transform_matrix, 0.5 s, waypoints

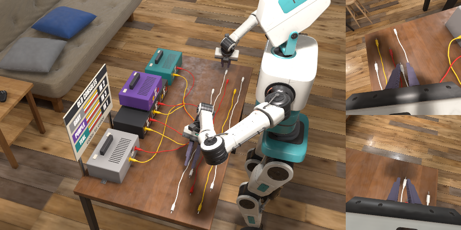R 361 -438 62, 6 -48 -87, -99 -10 -1, 22. L 357 339 62, 10 49 -86, 98 -18 1, 22. Base. Camera 116 1309 1343, 23 -68 -70, -95 -31 -1
right matrix: 0.082 -0.995 0.062 0.361 -0.870 -0.102 -0.483 -0.438 0.486 -0.014 -0.874 0.062; gripper: 0.022
left matrix: 0.150 0.984 0.095 0.357 0.852 -0.177 0.493 0.339 0.502 0.008 -0.865 0.062; gripper: 0.022
base: 0.000 0.000 0.000

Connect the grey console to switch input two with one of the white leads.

right matrix: -0.003 -1.000 0.000 0.354 -0.866 0.003 -0.500 -0.440 0.500 -0.001 -0.866 0.057
left matrix: 0.000 1.000 0.003 0.350 0.868 -0.002 0.497 0.340 0.497 0.002 -0.868 0.057
